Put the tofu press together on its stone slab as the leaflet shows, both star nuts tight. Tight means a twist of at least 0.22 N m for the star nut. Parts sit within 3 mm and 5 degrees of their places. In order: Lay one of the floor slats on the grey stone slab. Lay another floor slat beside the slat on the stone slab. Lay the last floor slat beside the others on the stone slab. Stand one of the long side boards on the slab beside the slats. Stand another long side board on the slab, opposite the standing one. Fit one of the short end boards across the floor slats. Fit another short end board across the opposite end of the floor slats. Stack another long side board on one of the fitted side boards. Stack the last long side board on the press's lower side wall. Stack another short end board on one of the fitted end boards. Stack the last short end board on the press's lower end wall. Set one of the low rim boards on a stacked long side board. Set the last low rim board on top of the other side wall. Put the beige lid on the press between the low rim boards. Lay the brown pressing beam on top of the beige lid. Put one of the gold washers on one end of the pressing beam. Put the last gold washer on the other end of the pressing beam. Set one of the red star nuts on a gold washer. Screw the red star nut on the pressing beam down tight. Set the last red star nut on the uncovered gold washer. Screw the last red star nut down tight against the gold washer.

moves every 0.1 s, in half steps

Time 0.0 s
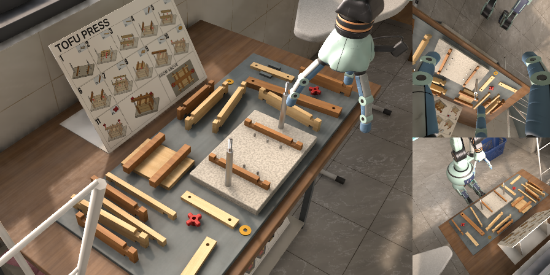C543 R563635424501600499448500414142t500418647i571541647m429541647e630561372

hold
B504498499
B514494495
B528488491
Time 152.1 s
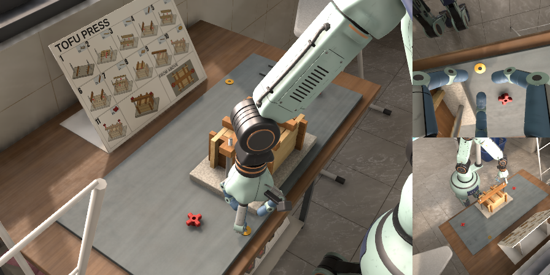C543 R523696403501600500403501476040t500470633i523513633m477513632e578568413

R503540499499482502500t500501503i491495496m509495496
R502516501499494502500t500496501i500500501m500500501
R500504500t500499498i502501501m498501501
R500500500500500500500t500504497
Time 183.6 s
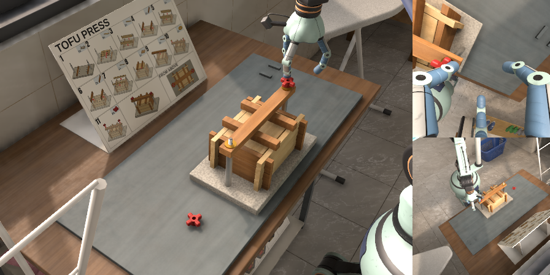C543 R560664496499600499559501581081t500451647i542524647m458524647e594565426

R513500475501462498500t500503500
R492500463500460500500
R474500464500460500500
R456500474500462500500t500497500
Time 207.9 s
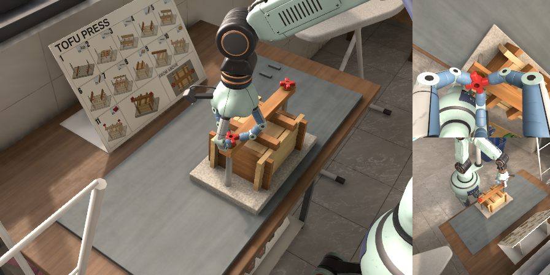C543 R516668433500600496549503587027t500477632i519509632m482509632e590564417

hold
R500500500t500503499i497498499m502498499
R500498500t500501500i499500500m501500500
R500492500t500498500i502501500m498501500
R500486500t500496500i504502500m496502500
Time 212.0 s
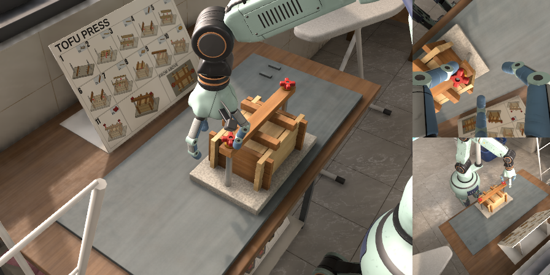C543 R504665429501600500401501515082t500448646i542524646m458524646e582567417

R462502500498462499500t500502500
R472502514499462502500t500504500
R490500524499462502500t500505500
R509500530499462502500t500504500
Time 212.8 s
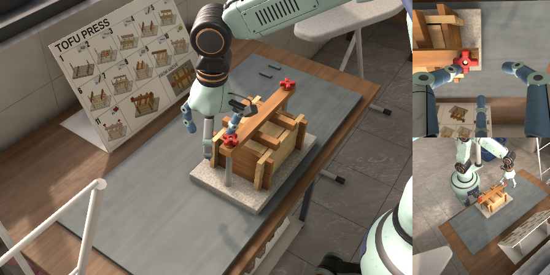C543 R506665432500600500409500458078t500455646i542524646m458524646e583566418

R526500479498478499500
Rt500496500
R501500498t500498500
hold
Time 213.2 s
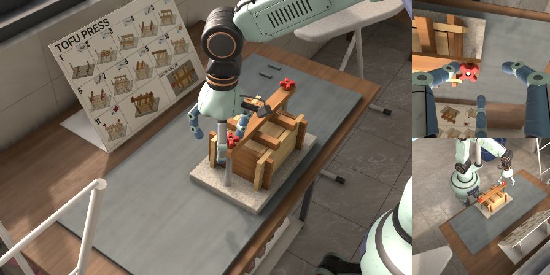C543 R509665429501600499414500449081t500451647i542524646m458524646e586565417

R502500494500498500500
R507498475500486500500
R510498453500470500500
R501498448500464500500t500501500
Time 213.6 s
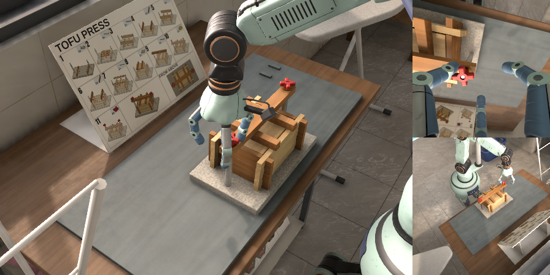C543 R511665424501600499420500440082t500449647i542524646m458524646e588565416

R487498453500462500500
R472500471500462500500t500504499
R467502491498462499500
R475502510498462499500t500505499
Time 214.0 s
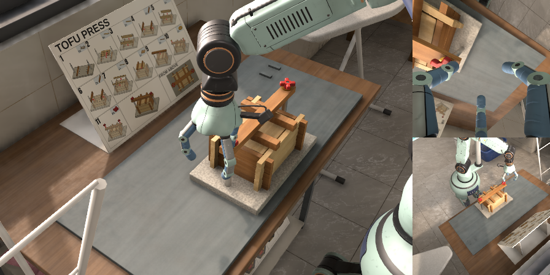C543 R506665418501600499441500419081t500451646i542524646m458524646e584566415

R490502528500462500500t500503500
R510500537499462502500
R530500536499462502500
R547500525500462500500t500497500
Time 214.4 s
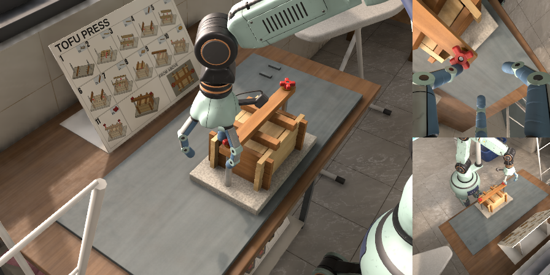C543 R508665424501600499467499406077t500457646i542524646m458524646e585566416

R556500509500462500500t500495501
R557500488500464500500t500495501
R552498473500466500500t500496500
R531498479500478500500t500499500
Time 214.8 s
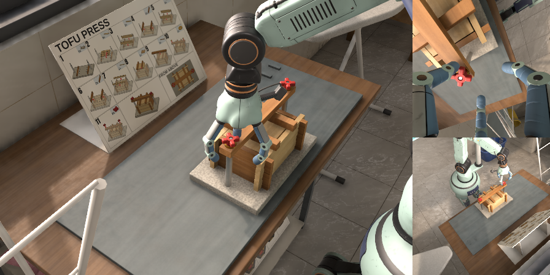C543 R519665423501600499494499400082t500449647i542524646m458524646e595563415

R509500493
R500502500501500498500t500503500
hold
Rt500504500
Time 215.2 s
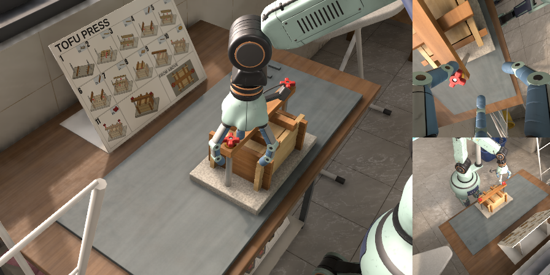C543 R520665422501600499497499400082t500449647i542524646m458524646e596562415

R501498498t500501500i495497498m505497498
R508496501t500500499i490494491m510494491
R513496506t500500499i490494490m510494490
R498496523500502500500t500504500i495497499m505497499
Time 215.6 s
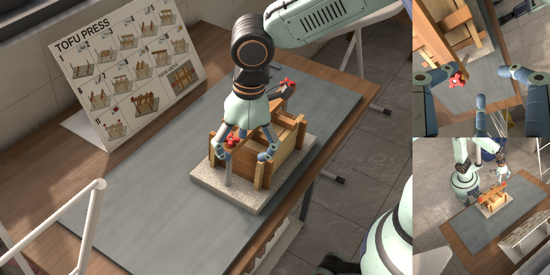C543 R522665422501600499497499400067t500449646i532518639m468518639e598562414

R477500536500504500500t500515499i490494499m510494499
R466504543500504500500t500505500i496498494m504498494
R469504540502504501500t500508494i499500494m501500494
R481506525502504501500t500508490i502502495m498501495
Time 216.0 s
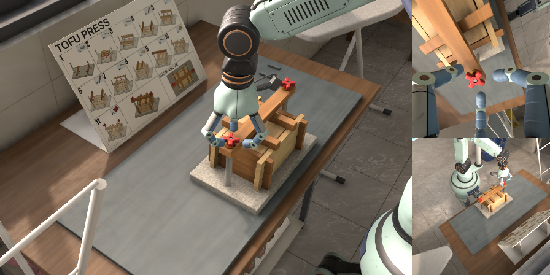C543 R516665431501600499494499400052t500459645i526515635m474515634e591564416

R493510508t500511489i500500499m500500499
R500512500t500513496i488493493m512493493
R503516499t500496503i500500499m500500499
R500514500t500497500
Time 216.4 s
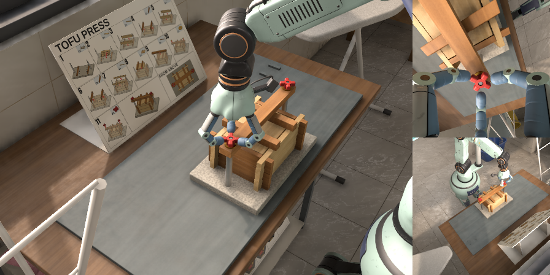C543 R515668432501600499493499400037t500471637i521512630m479512630e590564417

R500510500t500497495
R500506500m497502501
hold
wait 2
Rt500504500i496498500m504498500
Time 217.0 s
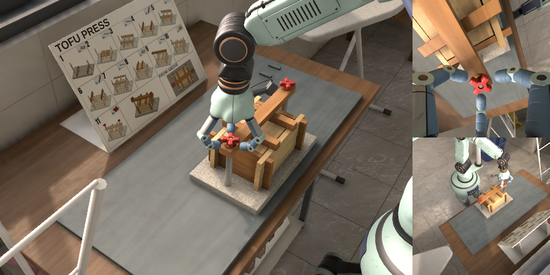C543 R515669432501600499493500400048t500468632i527516632m473516632e589564417

hold
Ri496498500m504498500
Rt500506500i496497500m504498500
Ri496497500m504498500
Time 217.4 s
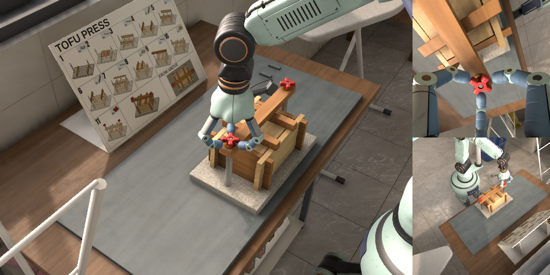C543 R515669432501600499493500400038t500473632i523513632m477513632e589564417

Rt500502500i496497500m504498500
Rt500498500i496498500m504498500
R501500498i500501500m504497500
Ri501501500m504497500
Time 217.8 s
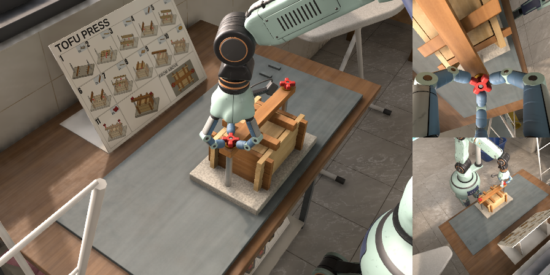C543 R515669432501600499493500400032t500473633i519512633m481511633e589564417

Rm501499500
Rt500508497i491494495m507496495
Rt500514493i483490489m514491489
Rt500518490i479487484m519488484
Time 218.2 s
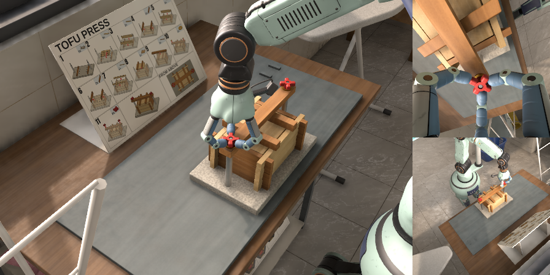C543 R515669432501600499493500400025t500475632i514511630m486510631e589564417

Ri485488488m516488486
Rt500518490i487487489m516488486
hold
Rm516487486
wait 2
R500500500500538500500t500518489i487486488
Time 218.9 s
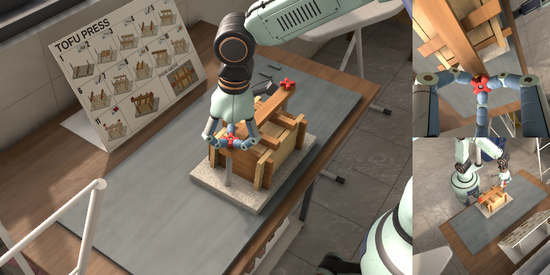C543 R515669432501600499490499401022t500476632i512511630m488509631e589564417

R500500500500578500500
R500500500501592498500
R500500500501592498500i487485488m515486485
R500500500500592500500
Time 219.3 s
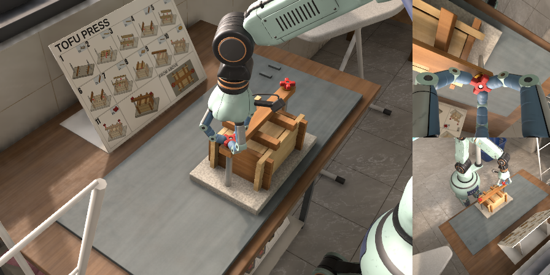C543 R515669432501600499429500430022t500475632i512511630m488509631e588565417

R502500501502594501500
R502500501502596501500i488485489
R503500499500594500500
R503500499500594500500
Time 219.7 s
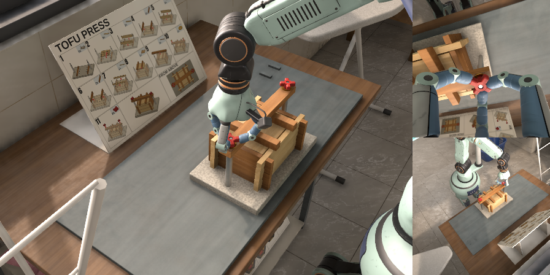C543 R515669432501600499400500493022t500476632i512511630m488509631e589564417

R503500499501596498500
R503500499501594498500
R503500499500592500500t500518488i489485489m514485485
R503500499500594500500
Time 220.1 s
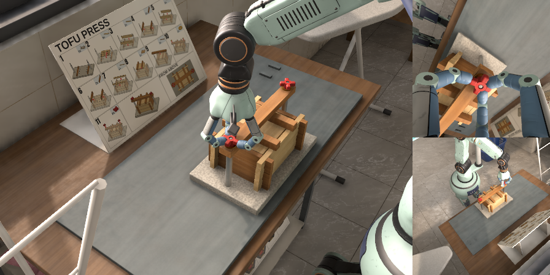C543 R515669432500600499420501560022t500476632i512511630m488510631e589564417

R503500499501594498500
R501500498501596498500i489484490
R501500496500590500500
R500500500500484500500
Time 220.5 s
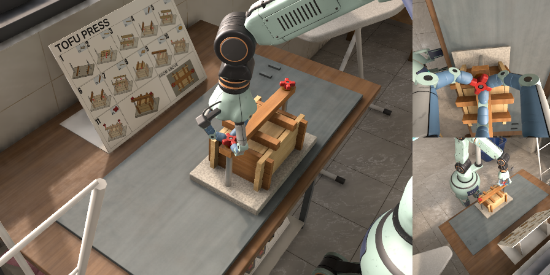C543 R515669432500600499468501595022t500475632i514510631m489510631e589564417

Rm512484486
hold
Rt500519488i492484490
hold
R503500499500502500500
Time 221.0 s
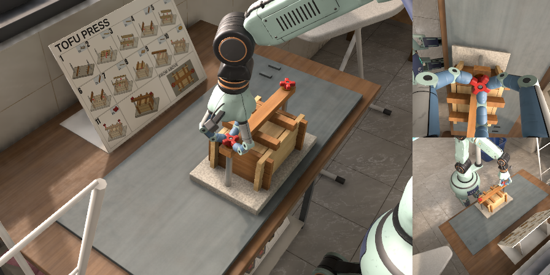C543 R515669432501600499448501585021t500475632i511511631m488508631e589565417

R503500499500522500500i493483491m513487487
R503500499501542498500
R503500499501544498500
R501500498500538500500
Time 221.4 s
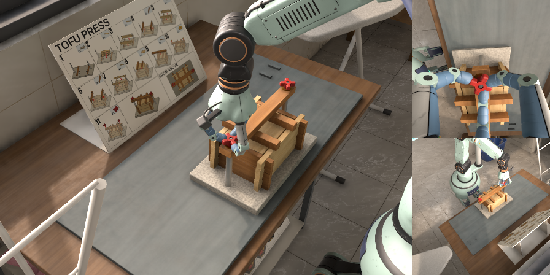C543 R515669432501600499469501595020t500476632i513508631m491510631e589565417

R498498499500524500500i491487491m508483488
hold
hold
R500500500500500500500i490489491m506481488
